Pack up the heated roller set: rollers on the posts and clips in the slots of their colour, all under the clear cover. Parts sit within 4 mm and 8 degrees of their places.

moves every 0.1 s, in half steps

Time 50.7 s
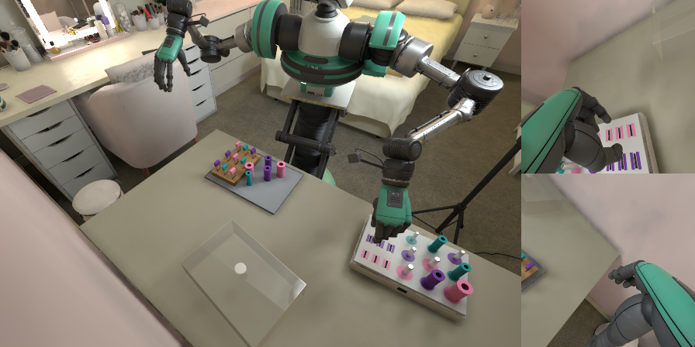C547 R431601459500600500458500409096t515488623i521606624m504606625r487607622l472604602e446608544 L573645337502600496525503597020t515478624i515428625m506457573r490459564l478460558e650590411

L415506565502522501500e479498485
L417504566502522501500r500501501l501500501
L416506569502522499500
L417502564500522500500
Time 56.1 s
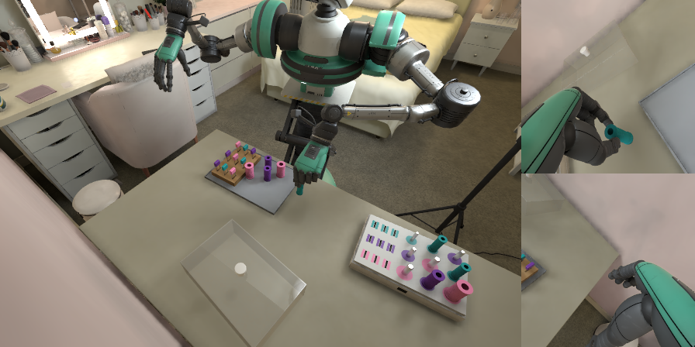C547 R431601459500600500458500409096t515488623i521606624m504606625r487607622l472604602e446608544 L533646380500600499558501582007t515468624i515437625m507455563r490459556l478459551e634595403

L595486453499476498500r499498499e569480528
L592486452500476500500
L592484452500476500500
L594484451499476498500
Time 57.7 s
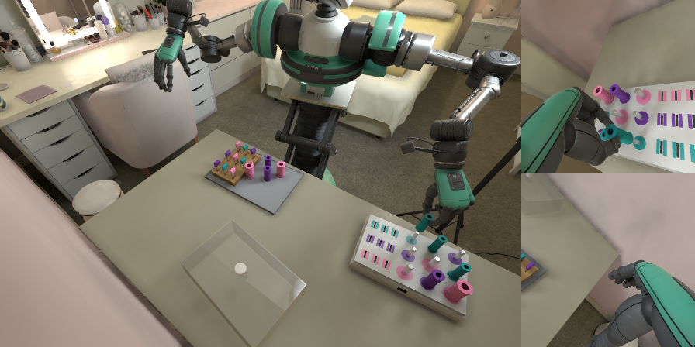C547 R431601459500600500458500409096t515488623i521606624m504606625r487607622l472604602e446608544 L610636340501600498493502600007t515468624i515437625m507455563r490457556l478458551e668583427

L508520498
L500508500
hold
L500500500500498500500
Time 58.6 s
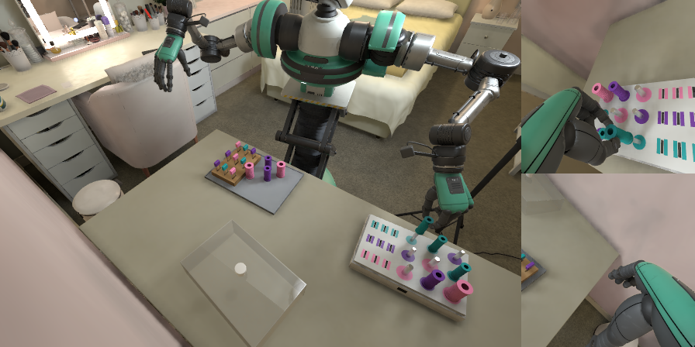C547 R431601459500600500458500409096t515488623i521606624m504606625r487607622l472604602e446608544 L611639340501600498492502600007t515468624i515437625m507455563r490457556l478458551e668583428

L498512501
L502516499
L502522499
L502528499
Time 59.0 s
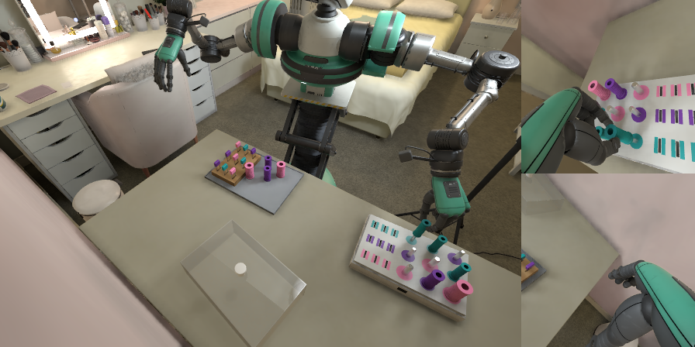C547 R431601459500600500458500409096t515488623i521606624m504606625r487607622l472604602e446608544 L611644340500600499492501600007t515468624i515437625m507455563r490457556l478458551e668584427

L500534500
L500536500
L500532500
L500526500
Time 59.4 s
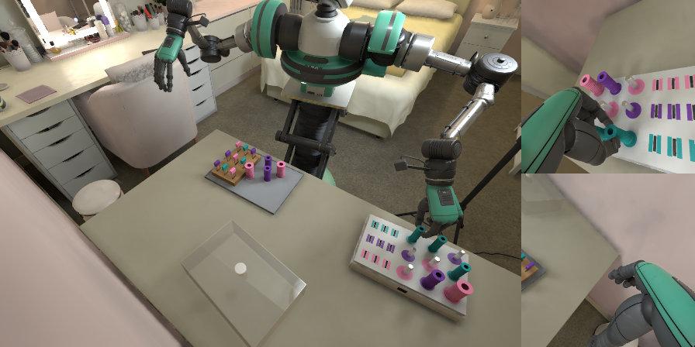C547 R431601459500600500458500409096t515488623i521606624m504606625r487607622l472604602e446608544 L611651340500600499492501600007t515468624i515437625m507455563r490457556l478458551e667585427

L502514499
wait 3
Lt501490497i502510497
L500500500t500497499i500503499
Lt500501500i500499500
L500496500t500501500i500499500
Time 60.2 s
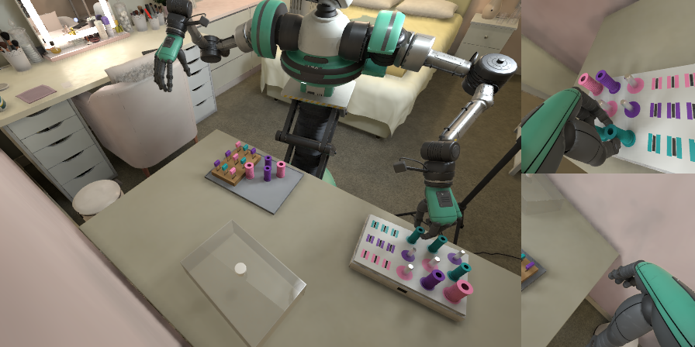C547 R431601459500600500458500409096t515488623i521606624m504606625r487607622l472604602e446608544 L611652340500600499492501600009t515470624i515436625m507455563r490457556l478458551e667586426

L499476502t500502500i500498500
L493456506500502500500t500502500i500498500
L473458521500508500500t500506500i500495500m500500502r500501501l500501501
L449470540500516500500t500508500i500493500m500501505r500501502l500500503
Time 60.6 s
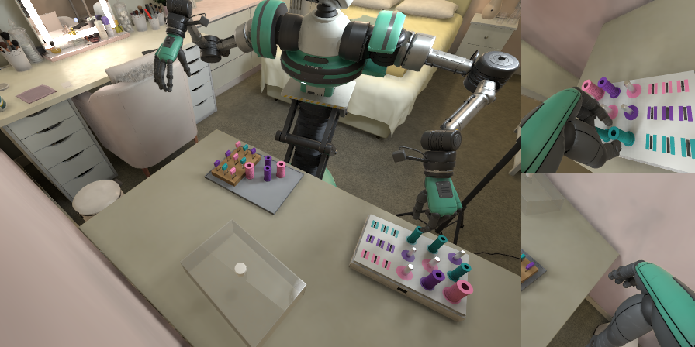C547 R431601459500600500458500409096t515488623i521606624m504606625r487607622l472604602e446608544 L607645343500600499496501600015t515474624i515432625m507455564r490458556l478459552e667584427

L429488556500524500500t500507500i500494500m500500506r500502506l501502505
L417500564500528500500m499500506r500501504l501501503
L412506568502528499500m499500506r500501507l501502504e492500486
L412504570502528499500m500501505
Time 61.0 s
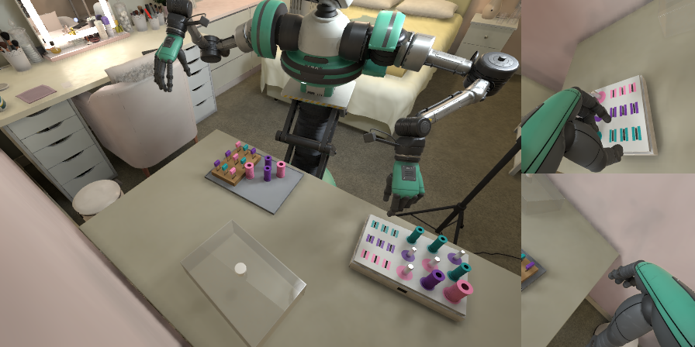C547 R431601459500600500458500409096t515488623i521606624m504606625r487607622l472604602e446608544 L591644355500600499514501599022t515479624i515427625m506456571r490459562l478460556e667584426

L412502570500528500500l501501503
L414506569502528499500r500500502l500500502
L413506567502528501500
L412506568501528502500
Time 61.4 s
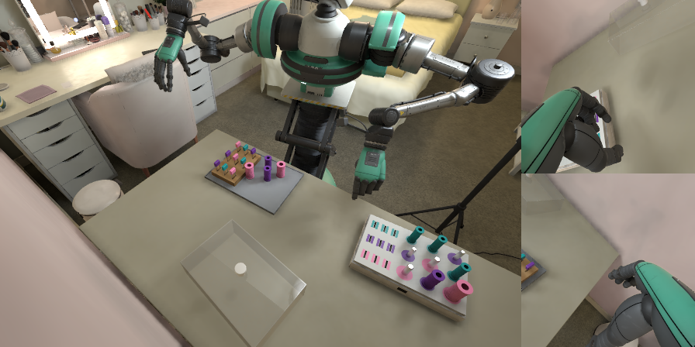C547 R431601459499600500458500409096t515488623i521606624m504606625r487607622l472604602e446608544 L570645372500600499537501593022t515479624i515427625m507457574r490459566l478461559e662587421

L412506570500528500500
L412504570502528499500e450516458
L414504569502528499500
L414504569500528500500
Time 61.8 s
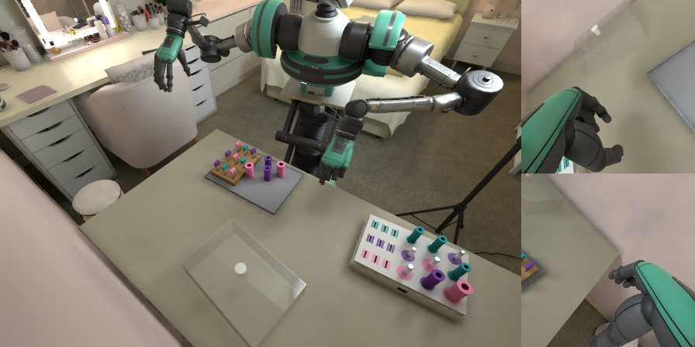C547 R431601459499600500458500409096t515488623i521606624m504606625r487607622l472604602e446608544 L551647388501600499556500583022t515479624i515427625m507457574r490459566l478461559e652591412

L414506569500528500500
L412506568502528501500
L413506567502528501500e423520466
L414504569500528500500e418516468
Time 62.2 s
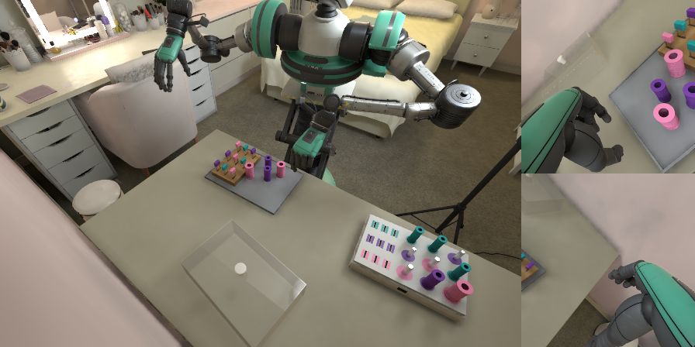C547 R431601459499600500458500409096t515488623i521606624m504606625r487607622l472604602e446608544 L532648403501600500572500569022t515479624i515427625m507457574r490459566l478461559e636597404

L412502570500528500500e411516474
L413504567500528500500e409518481
L415506567501528502500e411516489
L421512563501526502500e417516495
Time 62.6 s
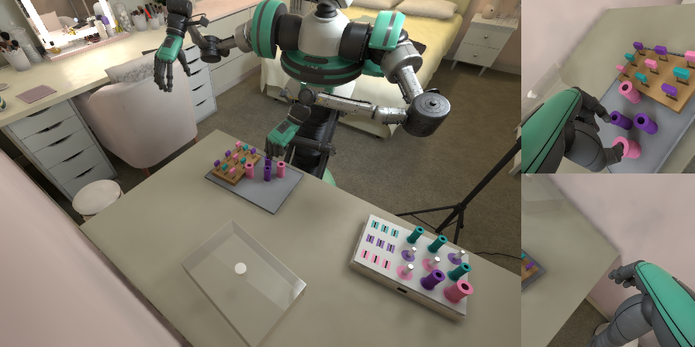C547 R431601459500600500458500409096t515488623i521606624m504606625r487607622l472604602e446608544 L513649418501600500585499553022t515479624i515427625m507457574r490459566l478461559e616600400

L443520546501518502500
L468528526500510500500
L489520512
L499508502501500502500
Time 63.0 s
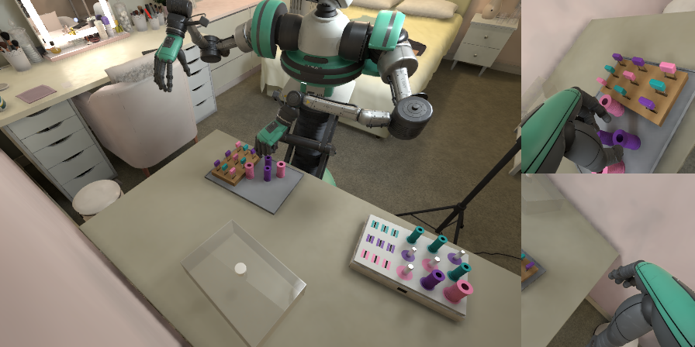C547 R431601459500600500458500409096t515488623i521606624m504606625r487607622l472604602e446608544 L506654423501600499588499547022t515479624i515427625m507457574r490459566l478461559e607603400

hold
hold
L502512501
L505524503
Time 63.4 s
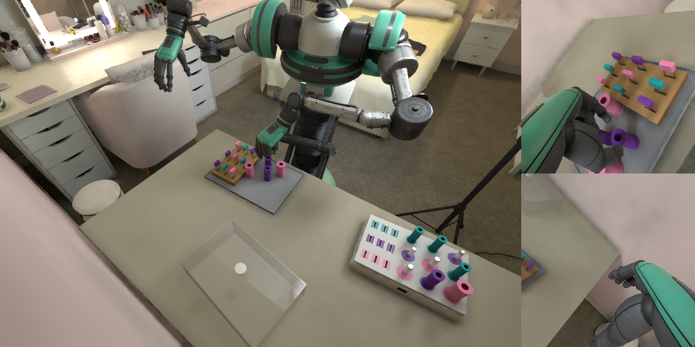C547 R431601459500600500458500409096t515488623i521606624m504606625r487607622l472604602e446608544 L507656423501600500588500547022t515479624i515427625m507457574r490459566l478461559e607604401

L504530501
L502528501
L500516500
L500504500
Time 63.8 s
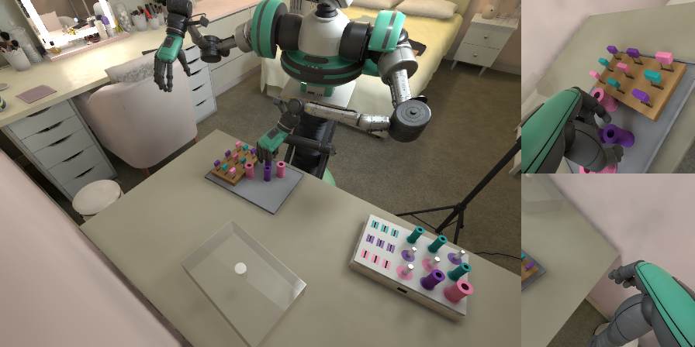C547 R431601459500600500458500409096t515488623i521606624m504606625r487607622l472604602e446608544 L507661423501600500588500547022t515479624i515427625m507457574r490459566l478461559e608607401

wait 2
Lt500497500i500502500
Lt500495500i500505500
hold
Lt500496500i500505500
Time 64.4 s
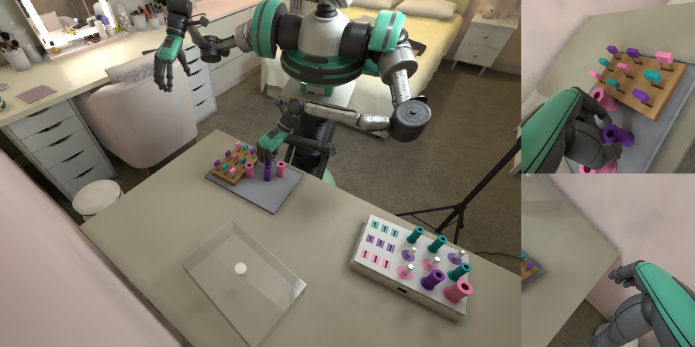C547 R431601459500600500458500409096t515488623i521606624m504606625r487607622l472604602e446608544 L507661423501600500588500547016t515475624i515431625m507457574r490459566l478461559e608607402

Lt500496500i500505500
Li500505500
Lt500501500i500501500
Lt500495499i500505499r500500499
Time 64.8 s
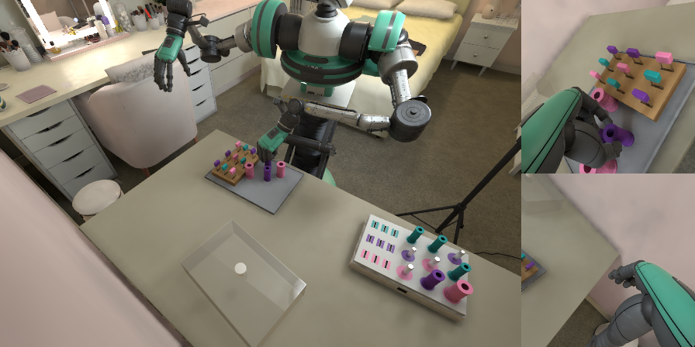C547 R431601459500600500458500409096t515488623i521606624m504606625r487607622l472604602e446608544 L507660423500600500588500547014t515474624i515434626m507457574r490459566l478461559e608607401

Lt501489497i501510497m500500497r500500497l501499498
Lt501485496i502514496
L500494500m500500497r500500497l501499497
L502470499t501486497i502514496m500500497r500500497
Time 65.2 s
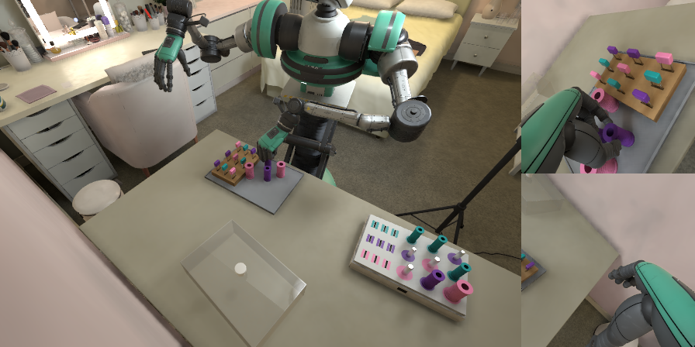C547 R431601459500600500458500409096t515488623i521606624m504606625r487607622l472604602e446608544 L507659423501600500588500547011t515472624i516435625m507456571r490459563l479460557e608607401

L505442496m500500497l500500498e503470489
L517420487m500500497r500500497l500500498e516456485
L530408474m500500497l500500498e533450486
L547416463500496500500e554454492
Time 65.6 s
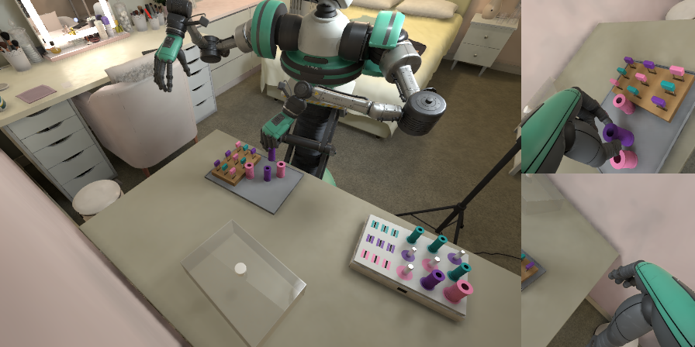C547 R431601459500600500458500409096t515488623i521606624m504606625r487607622l472604602e446608544 L511644420500600499588500547010t516471624i515435625m507456567r490459560l479460554e612599399

L563430452500488500500m500500497r500499497l500499498e569460500
L573448445502478499500
L580462439501468498500m500500497l500499498
L583476436499466498500
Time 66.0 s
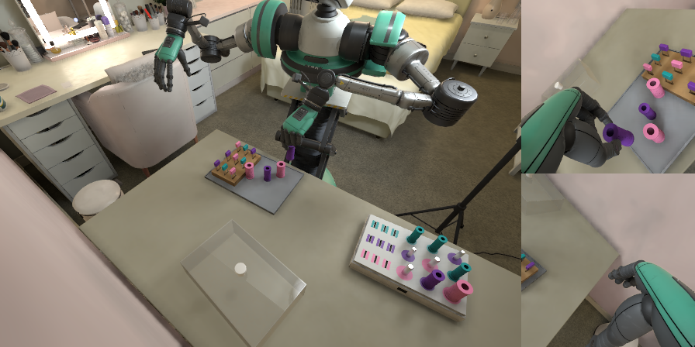C547 R431601459500600500458500409096t515488623i521606624m504606625r487607622l472604602e446608544 L528631407500600500578500563010t516471624i515435625m507456564r490459557l478459552e628592400

L587486435499466498500t500487496m500499498r500499499l500499499
L589494434500470500500
L588498432500472500500e583480542
L588500432499472498500e573476543
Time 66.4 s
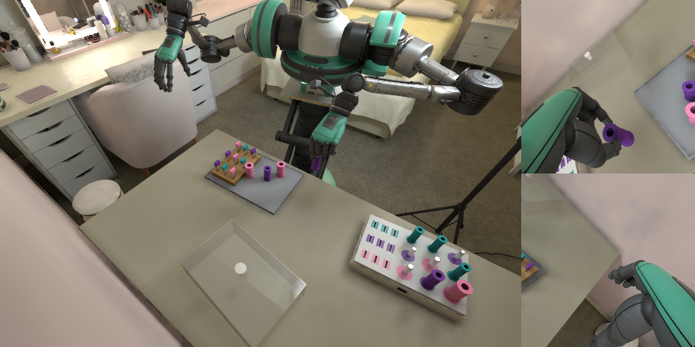C547 R431601459500600500458500409096t515488623i521606624m504606625r487607622l472604602e446608544 L548630392500600500562500579011t515471624i515435625m507455562r490458556l478458551e647588408

L588502432499472498500
L587502433500474500500
L587502433498474501500
L589502434498474499500
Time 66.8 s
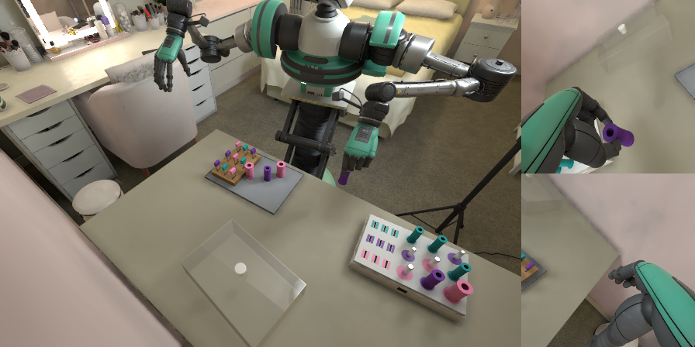C547 R431601459500600500458500409096t515488623i521606624m504606625r487607622l472604602e446608544 L567631377500600499544501590011t515471624i515435625m507455562r490458556l478458551e660585419

L589504434499474498500
L588502432500474500500
L587502433500474500500
L587504435499474498500
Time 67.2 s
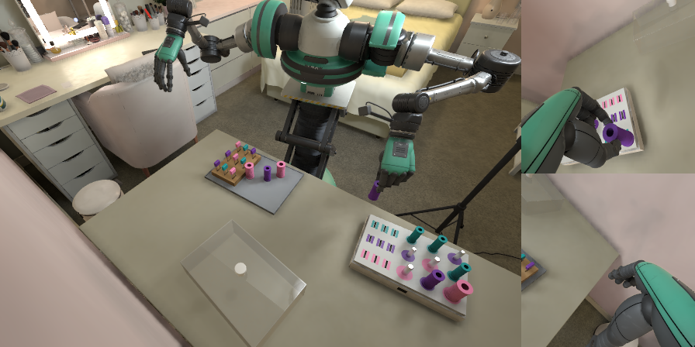C547 R431601459500600500458500409096t515488623i521606624m504606625r487607622l472604602e446608544 L586632362500600500526500597011t515471624i515435625m507455562r490458556l478458551e667582427

L589502434498474499500
L588502432498474501500
L587502433500474500500
L588504432499472498500
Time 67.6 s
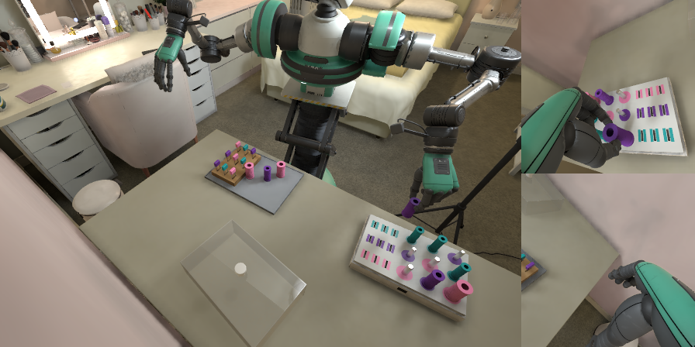C547 R431601459500600500458500409096t515488623i521606624m504606625r487607622l472604602e446608544 L603632349500600500509500600011t515471624i515435625m507455562r490458556l478458551e670581431

L588502432498472499500
L587502435498474499500
L587502435498474499500
L583506436498474501500
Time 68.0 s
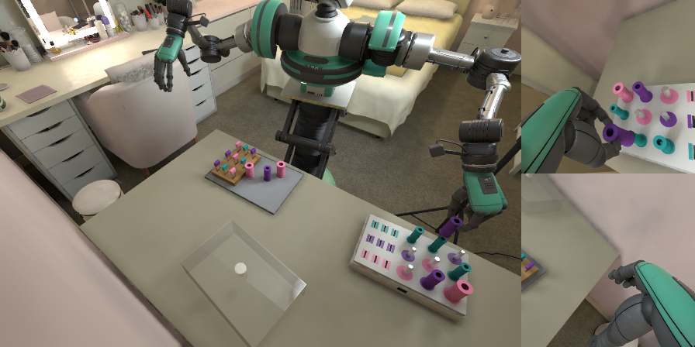C547 R431601459500600500458500409096t515488623i521606624m504606625r487607622l472604602e446608544 L622633335501600499489501599011t515471624i515435625m507455562r490458556l478458551e669582430

L575512442500476500500
L549524462499484498500
L523532481
L508522493
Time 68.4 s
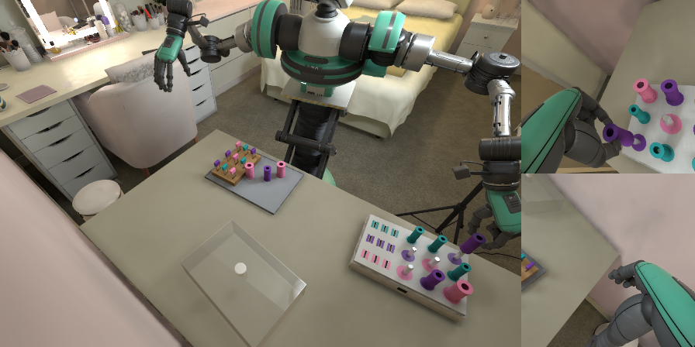C547 R431601459500600500458500409096t515488623i521606624m504606625r487607622l472604602e446608544 L634639326501600499477501597011t515471624i515435625m507455562r490458556l478458551e667584426

L502508499
hold
hold
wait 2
L500502500501500502500
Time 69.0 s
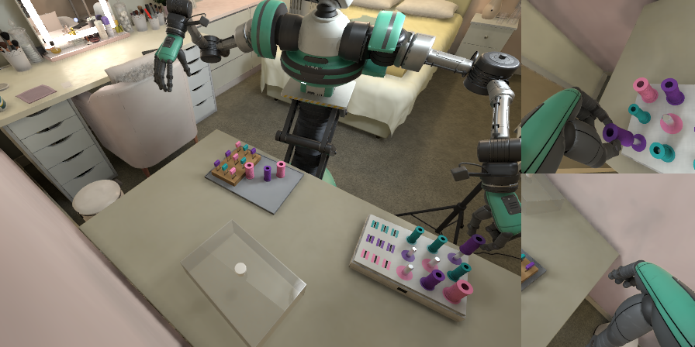C547 R431601459500600500458500409096t515488623i521606624m504606625r487607622l472604602e446608544 L634639326501600499477501597011t515471624i515435625m507455562r490458556l478458551e667584426

L500506500
L502512499
L502516499
L502522499
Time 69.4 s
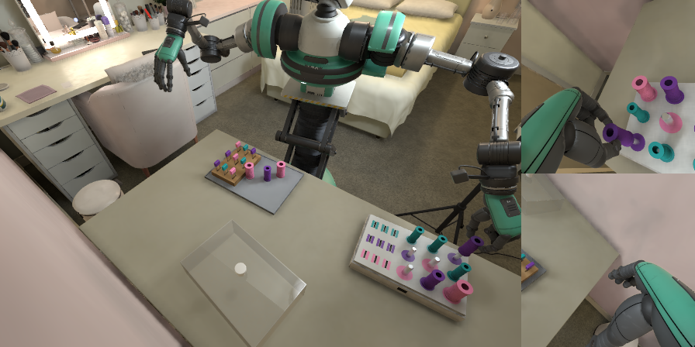C547 R431601459500600500458500409096t515488623i521606624m504606625r487607622l472604602e446608544 L634641325500600499477501597011t515471624i515435625m507455562r490458556l478458551e667584426

L500528500
L500534500e496500495
L500536500e497498497
L500530500
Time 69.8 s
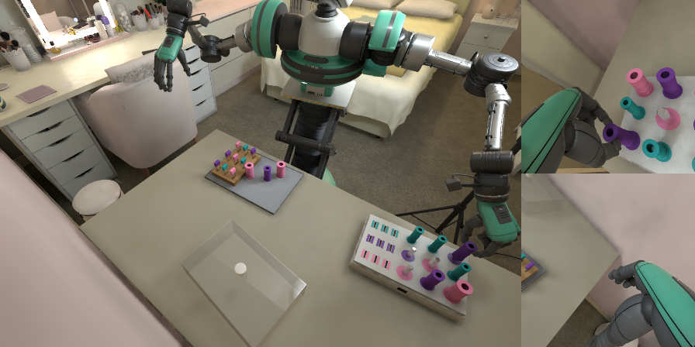C547 R431601459500600500458500409096t515488623i521606624m504606625r487607622l472604602e446608544 L635648325500600499477501597011t515471624i515435625m507455562r490458556l478458551e666585425

L501528502
hold
L502504499
hold
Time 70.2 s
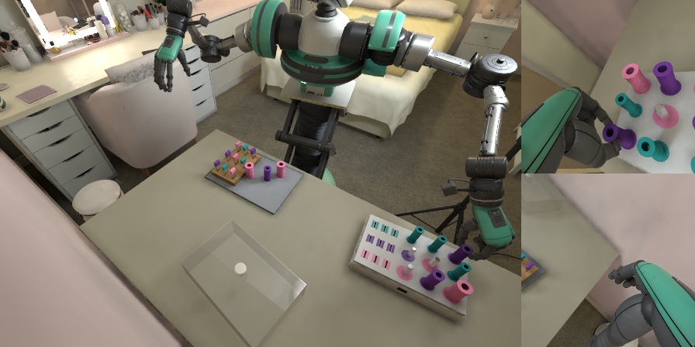C547 R431601459500600500458500409096t515488623i521606624m504606625r487607622l472604602e446608544 L634652325500600499477501597011t515472624i515436625m507455562r490458556l478458551e666585425

hold
Lt500490497i502510497r500499499
L500500500t500496499i501504499r500499500
Lt500501500i500499500r500501500
L500496500t500501500r500501500
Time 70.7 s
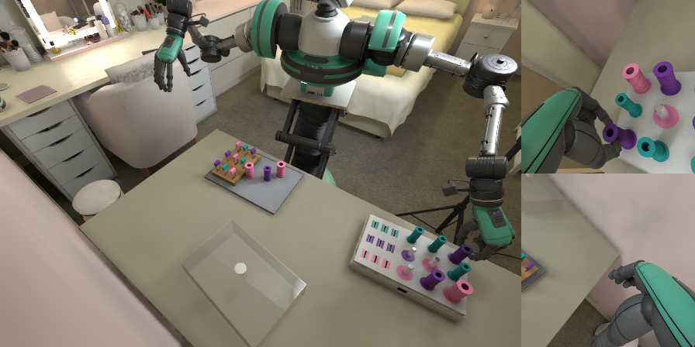C547 R431601459500600500458500409096t515488623i521606624m504606625r487607622l472604602e446608544 L634652325500600499477501597013t515473624i515434625m507455562r490458556l478458551e666585425

L499476502t500502500i500498500
L493458506t500502500i500498500
L471458523499504502500t500505500i500494500m500500502r500500502l500501501
L445470541500510500500t500508500i500491500m500501506r500500504l500500503
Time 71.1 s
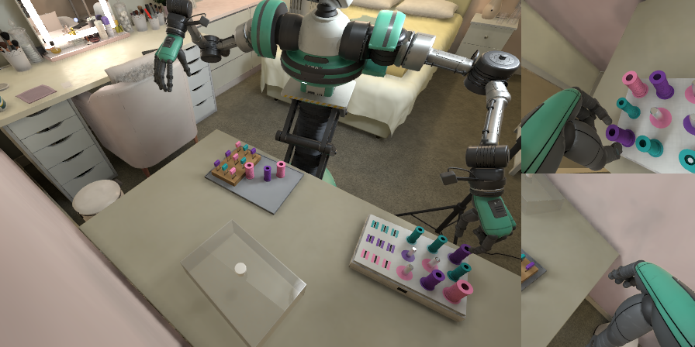C547 R431601459500600500458500409096t515488623i521606624m504606625r487607622l472604602e446608544 L632645328500600499478501598017t515476624i515431625m507455563r490458557l478458551e667584427

L427486555500514500500m500502507r500501503l500501504
L414498563500518500500m499501507r500501506l501502506
L412504568502518499500m499500506l501502504
L412506568502516499500r500501504
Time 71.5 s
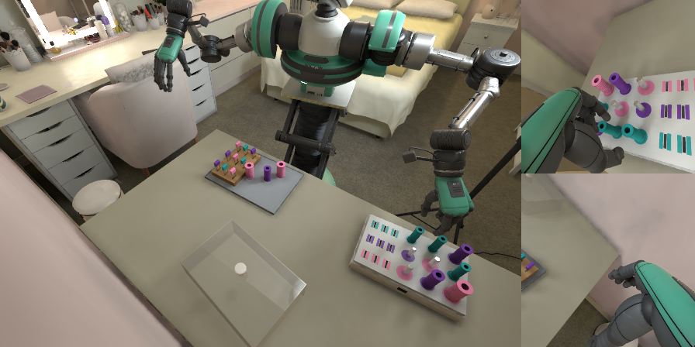C547 R431601459500600500458500409096t515488623i521606624m504606625r487607622l472604602e446608544 L612644343500600499491501600027t515482624i515424625m506457572r490459563l478460558e669583429

L412506568502516501500l500500501
L412504568502518501500m500500501r500500502l500500501
L412504568500518500500
L412504568500516500500
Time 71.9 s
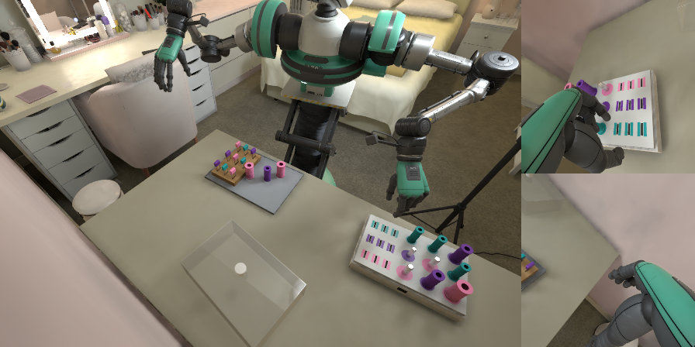C547 R431601459500600500458500409096t515488623i521606624m504606625r487607622l472604602e446608544 L592645358500600499504501600027t515483624i515424625m506457574r490460566l478460559e667584427

L411504566502516499500l501501501
L411506566502518499500e471512465
L412506568502518499500
L412504568500516500500
